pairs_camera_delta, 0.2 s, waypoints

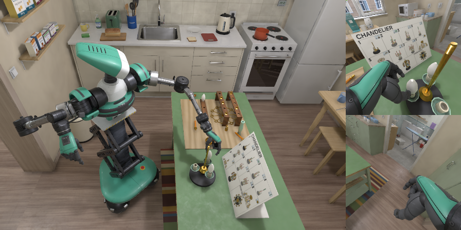R -437 197 1088, 20 66 72, 29 66 -69, 42, tips 15 8 124, 15 86 125, 6 44 75, -10 40 66, -21 39 59. L 244 232 1407, -18 96 23, -96 -22 17, 26, tips 14 -18 124, 15 -75 125, 6 -43 75, -10 -40 66, -21 -39 60. Base. Camera 1278, 4 -73 -68

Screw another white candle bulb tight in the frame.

R: position x=+0 y=+1 z=+0 rotation rx=+0.1 ry=-0.3 rz=-0.4 grip=+1 thumb thumb_x=+0 thumb_y=+0 thumb_z=+0 middle middle_x=+0 middle_y=+0 middle_z=+0 ring ring_x=+0 ring_y=+0 ring_z=+0 little little_x=+0 little_y=+0 little_z=+0 | L: position x=-10 y=-6 z=+6 rotation rx=+0.0 ry=-0.1 rz=+0.0 grip=-3 thumb thumb_x=+1 thumb_y=-3 thumb_z=-1 index index_x=+0 index_y=+0 index_z=+0 middle middle_x=+0 middle_y=+0 middle_z=+0 ring ring_x=+0 ring_y=+0 ring_z=+0 little little_x=+0 little_y=+0 little_z=+0 | base forward=+0 left=+0 turn_left=+0.0
